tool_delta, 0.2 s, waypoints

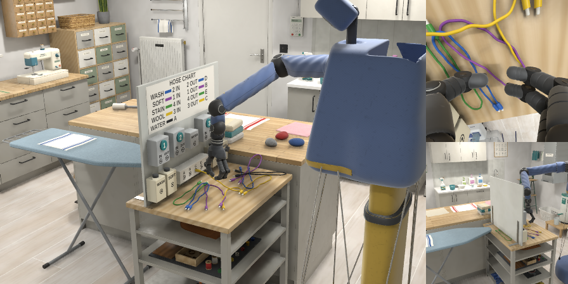R -11 1026 2482, -7 100 -5, 63 0 -77, 27, tips 0 -25 158, 15 24 160, -15 23 160. Base. Camera 1134, -1 32 95, 100 2 0

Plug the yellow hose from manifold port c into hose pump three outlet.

R487535503495499466499t500500500i500500500m500500500 B500500500
